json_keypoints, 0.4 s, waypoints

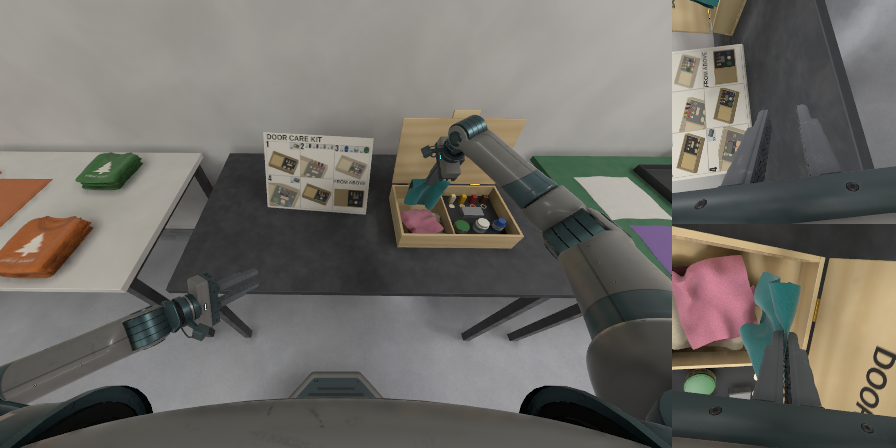R 782 -338 185, 34 -1 -94, 94 -1 34, 3. L 435 246 114, 65 -57 -50, -57 7 -82, 31. Base. Head 0 52. Camera 130 1 769, 61 0 -79, 0 -100 0
{"right": {"points": [740.6, -337.8, 298.0, 771.0, -338.2, 181.3, 792.8, -338.5, 189.3]}, "left": {"points": [357.1, 314.4, 174.2, 420.8, 247.9, 93.3, 449.8, 244.6, 134.6]}, "base": [0.0, 0.0, 0.000], "head": [0.000, 0.906]}

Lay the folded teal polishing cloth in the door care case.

{"right": {"points": [752.0, -340.1, 284.2, 785.7, -340.6, 168.5, 807.3, -340.9, 177.1]}, "left": {"points": [357.1, 314.6, 174.2, 420.8, 248.1, 93.3, 449.7, 244.7, 134.6]}, "base": [-0.1, 0.0, 0.000]}
